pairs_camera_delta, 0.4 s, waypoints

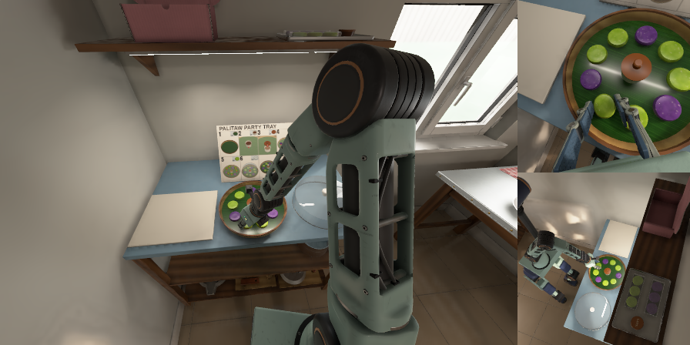R -49 208 730, -27 48 83, 75 -43 49, 47. Camera 673, 0 -75 -66

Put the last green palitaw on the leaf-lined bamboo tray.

position x=+0 y=+2 z=+1 rotation rx=+0.2 ry=+0.0 rz=+0.0 grip=-1
